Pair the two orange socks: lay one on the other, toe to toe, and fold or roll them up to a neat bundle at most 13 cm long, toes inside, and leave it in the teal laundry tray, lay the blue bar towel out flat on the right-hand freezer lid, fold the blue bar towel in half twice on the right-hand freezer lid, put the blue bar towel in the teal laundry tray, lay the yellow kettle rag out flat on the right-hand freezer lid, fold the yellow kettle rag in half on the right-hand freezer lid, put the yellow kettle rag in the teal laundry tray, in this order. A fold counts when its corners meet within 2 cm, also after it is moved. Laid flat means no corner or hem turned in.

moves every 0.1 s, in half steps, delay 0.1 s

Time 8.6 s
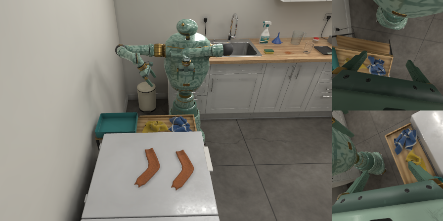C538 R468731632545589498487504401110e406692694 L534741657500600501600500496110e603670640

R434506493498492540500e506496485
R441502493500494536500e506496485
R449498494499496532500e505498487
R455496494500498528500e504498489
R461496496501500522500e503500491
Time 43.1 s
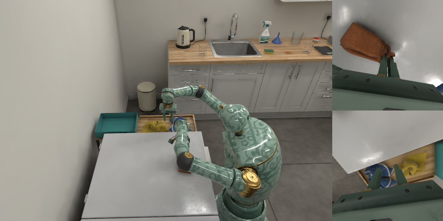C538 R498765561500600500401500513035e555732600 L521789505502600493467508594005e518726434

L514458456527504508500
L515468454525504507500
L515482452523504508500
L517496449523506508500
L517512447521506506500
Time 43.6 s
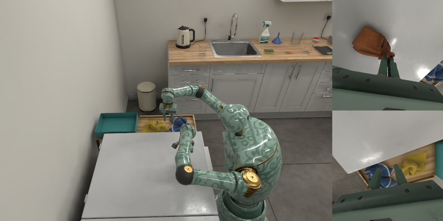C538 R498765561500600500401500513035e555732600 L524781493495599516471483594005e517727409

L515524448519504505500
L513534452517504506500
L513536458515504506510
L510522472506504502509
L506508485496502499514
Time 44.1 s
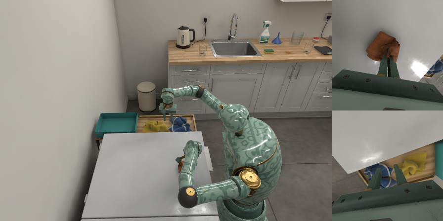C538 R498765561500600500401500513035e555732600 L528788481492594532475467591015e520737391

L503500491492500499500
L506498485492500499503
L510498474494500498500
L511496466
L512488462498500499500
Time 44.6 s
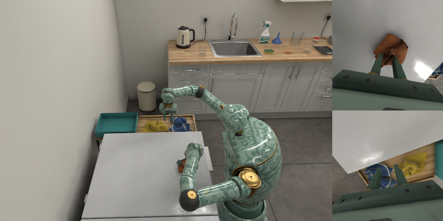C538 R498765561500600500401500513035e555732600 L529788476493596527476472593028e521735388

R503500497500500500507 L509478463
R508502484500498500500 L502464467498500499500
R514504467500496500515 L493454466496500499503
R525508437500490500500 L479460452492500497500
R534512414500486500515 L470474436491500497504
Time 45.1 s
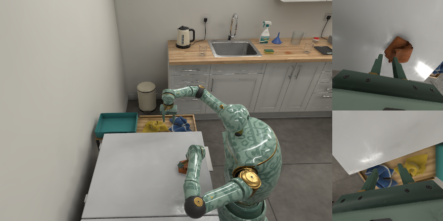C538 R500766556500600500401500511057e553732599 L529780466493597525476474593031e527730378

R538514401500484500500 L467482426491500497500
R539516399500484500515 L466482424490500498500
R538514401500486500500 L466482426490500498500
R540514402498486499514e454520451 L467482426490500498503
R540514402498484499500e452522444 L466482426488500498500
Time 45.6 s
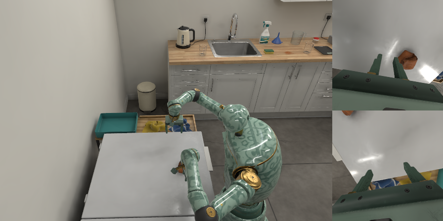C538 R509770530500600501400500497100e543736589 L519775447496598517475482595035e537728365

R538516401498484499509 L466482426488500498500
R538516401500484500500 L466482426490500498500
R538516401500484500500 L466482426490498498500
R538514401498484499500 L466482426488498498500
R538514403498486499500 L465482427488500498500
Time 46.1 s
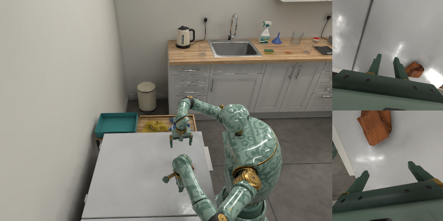C538 R519775503500600501402500482110e530739569 L509770427498600508474492596035e545727359

R536514407498486499500e470516412 L466482430490500498500
R532512418500486500500e478516421 L472486437490500498500
R523508444 L482490457
R512504473497496501500 L490494479
hold
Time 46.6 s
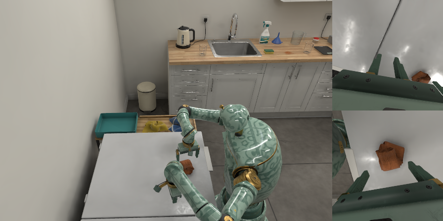C538 R526778483500600501404500472110e525741553 L502767411500600501475499597035e549725357

L500498500498500499500
hold
hold
R496518494
R488538487
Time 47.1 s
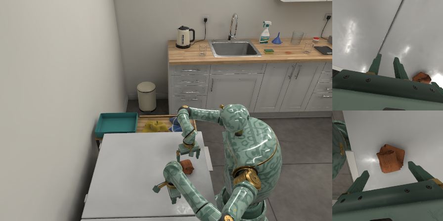C538 R526778483499600500404499472110e525742552 L502767411500600500475500597035e549725357

R485546484
R486542486
R491538490500500500500
R497534497
R500532500
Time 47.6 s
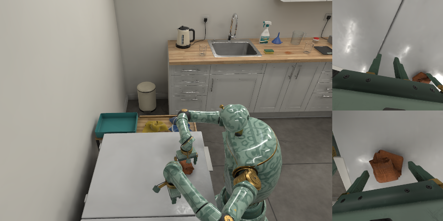C538 R523790479500600500404500472110e525749550 L502767411500600500475500597035e549725357

R502530501500500500470
hold
R500502500500500500460
R500496500500500500470
R502496501500500500490
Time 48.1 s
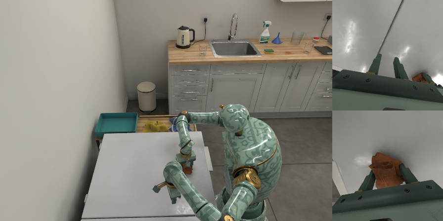C538 R522794479500600500404500472050e525751551 L502767411500600500475500597035e549725357

R502496501499500502490
R502492501499500502490
R500474500500500500490
R500452500500500500490
R503442499500500500490e498468493
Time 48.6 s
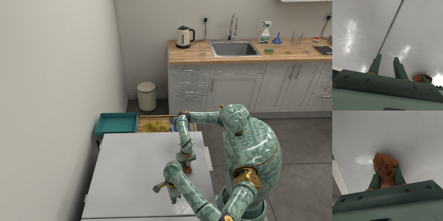C538 R522790479500600500404500472028e525747551 L502767411500600500475500597035e549725357

R503442499
R500446500
R500450500
R502466501
R502484501
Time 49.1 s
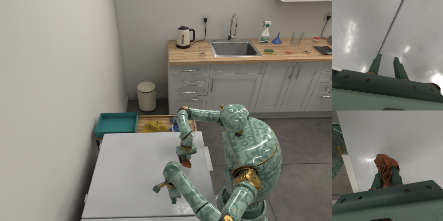C538 R523776479500600500404500472021e525739549 L502767411500600500475500597035e549725357

hold
hold
hold
hold
hold
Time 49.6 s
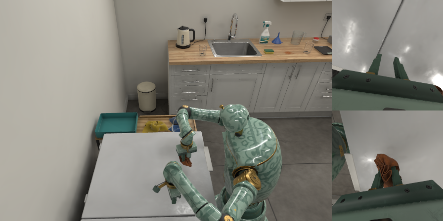C538 R523776479500600500404500472021e525739549 L502767411500600500475500597035e549725357

hold
hold
hold
hold
hold
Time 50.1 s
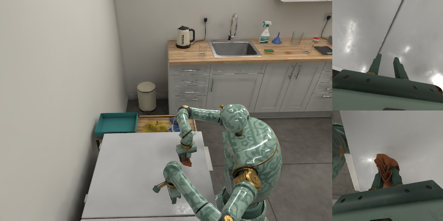C538 R523776479500600500404500472021e525739549 L502767411500600500475500597035e549725357

R465498526500526504500 L492498516500464500500e487492512
R429498553498554510500 L484498532500428500500e473494522
R412500566498566512500 L478500543500414500500e466494528
R415500564496566511500 L479500541500414500500e464502529
R413498562496566511500 L479498539500412500500e466500530
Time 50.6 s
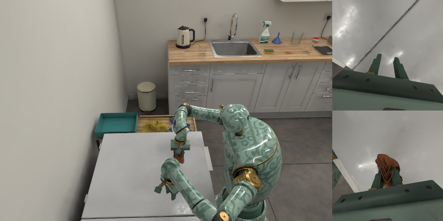C538 R508776490494600500401494508020e527740559 L498767418500600500432500573035e542724363

R413500564493566512500 L479500539500412500500
R415498564493566514500 L479498539500414500500
R415498564491568514500e509502529 L481498540500412500500
R413498562490566511500 L479498539502414501500
R413498562489564513500e506500517 L479498539502414501500
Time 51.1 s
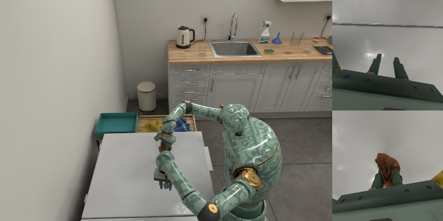C538 R485776508483599500425487565020e530741568 L492767429500600500400500502035e533725371

R413498562489564513500e506502513 L480498537500414500500
R413498562486564514500e505500510 L481498540500412500500
R414498560484564513500e501502503 L479500539500414500500
R413496562483564513500e499500497 L479500539500414500500
R422498556483558513500e498498495 L481498535502420501500
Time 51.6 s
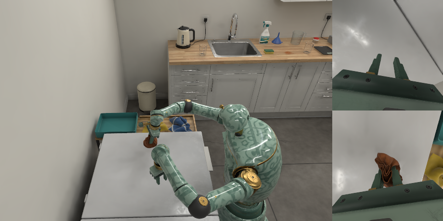C538 R462776525473596501476493597020e530741570 L487767439500600499429500429035e526727382

R428498550484552513500 L484498532502428501500e476532532
R429496548483550513500 L485498531500430500500e464570544
R426498550481552512500e490496471 L482500532500428500500e460588558
R437498543484544509500 L485502529500438500500e473570550
R463494525491526507500 L494500517502462501500e486536531
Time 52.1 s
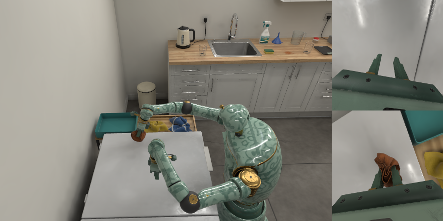C538 R443776540465594501524509597020e528741564 L482767448500600500489500401035e518742394

R487496506496510505500 L500500506500486500500
R496496499
L502498501500500500500
R500498500502500501500
hold
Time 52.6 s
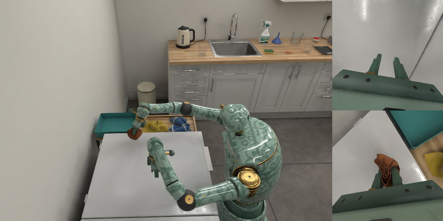C538 R440776542462593501532512594020e528741563 L481767450501600500501500400035e518743395

hold
hold
hold
hold
B499495503
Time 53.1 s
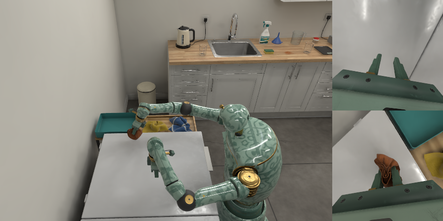C538 R440775542462593501532511594020e528741563 L481767450500600500500500400035e518743395

B496487507
B493477512
R503498503 B491468516
L503498503 B490460520
B488454523
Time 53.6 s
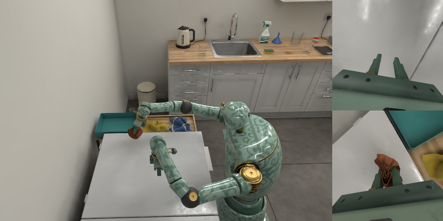C538 R441775545462593500528511595020e528741571 L486767454500600500504500400035e526743403

B486449526
B485445528
B485442529
B485441529
B485444528
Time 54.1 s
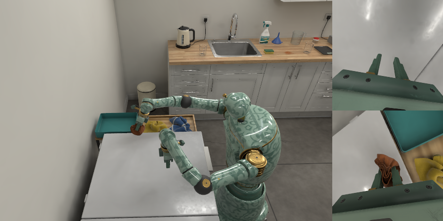C538 R444775554462593496518511598020e528741589 L498767469500600500514500401035e543743422

B486447527
B487452524
B488457521
B490464518
B493473514
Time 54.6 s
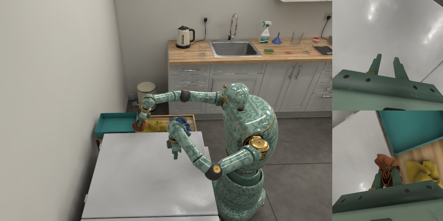C538 R446775563463593493509512599020e527741604 L508767483500600500523500403035e556743439

B495482509
B498492504
B501495502
B504490504
B507480508
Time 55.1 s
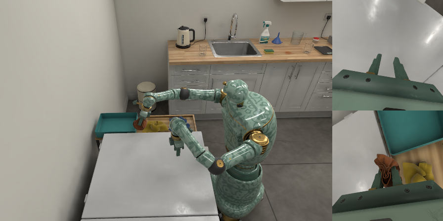C538 R446775565463593492507511599020e525741608 L510767486500600500526500403035e558743444

B510471511
B513465513
B515460516
B516457517
B516455517
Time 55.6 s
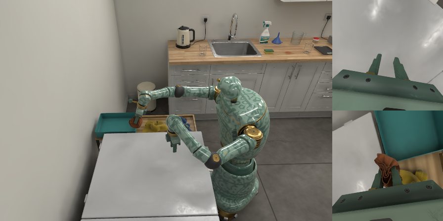C538 R436775572464593490502511599020e512741619 L503767496500600500530500405035e554743457

B516456516
B515460515
B513466514
B510472511
B507480508
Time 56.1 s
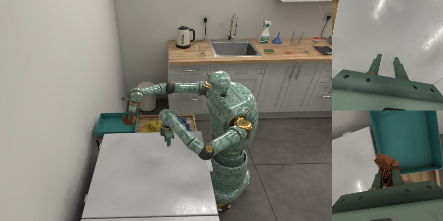C538 R424776579464593488497512599020e498741630 L495767508500600500536500407035e548743471

B504489504
hold
hold
hold
hold
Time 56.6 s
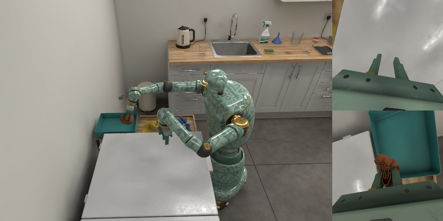C538 R421775581464593488496511599020e496741632 L493767510500600500537500407035e547743472

hold
hold
hold
hold
hold
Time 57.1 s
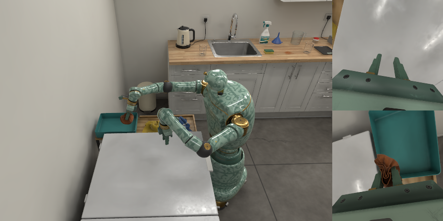C538 R421775581464593488496511599020e496741632 L493767510500600500536500407035e547743472

hold
hold
hold
hold
hold
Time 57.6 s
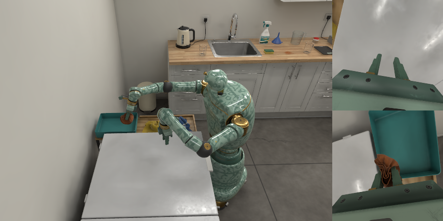C538 R421775581464593488496511599020e496741632 L493767510500600500536500407035e547743472

hold
hold
hold
hold
hold
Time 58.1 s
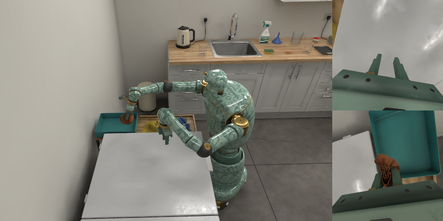C538 R421775581464593488496511599020e496741632 L493767510500600500536500407035e547743472

hold
hold
R497528501499500502500
R493558502
R492572504499500502500
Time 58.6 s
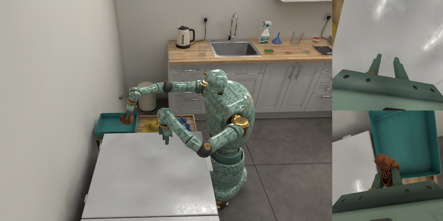C538 R421780581464592488496512599020e496744633 L493767510500600500536500407035e547743472

R493568502499500504500
R495562502
R497558503
R497550501499500502500
R500546500
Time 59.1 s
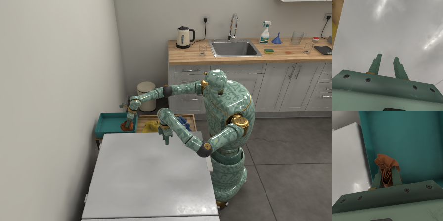C538 R419797581462592487495512599020e496754634 L493767510500600500536500407035e547743472

R502540501
R502536501500500500516
R502520501
R504502500500500500527
R506488500
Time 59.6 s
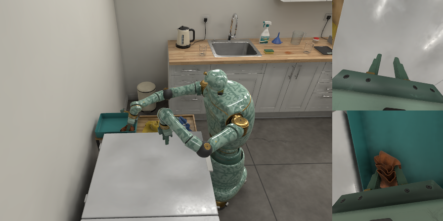C538 R419806581462591487495512599049e497758634 L493767510500600500536500407035e547743472

R508480501499500502505
R513468500
R516456502500500500500
R518442502
R521432501
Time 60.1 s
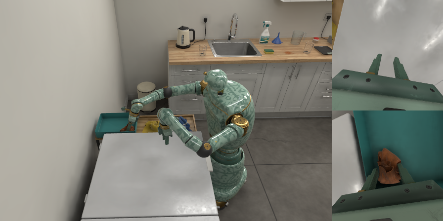C538 R422798582461591487495512599054e496754638 L493767510500600500536500407035e547743472

R523430502
R521436501
R515458501
R508480501
hold
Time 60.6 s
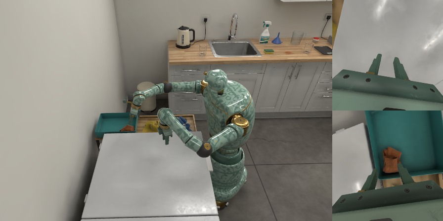C538 R426783582461591487495512599054e496747641 L493767510500600500536500407035e547743472

hold
hold
hold
hold
hold
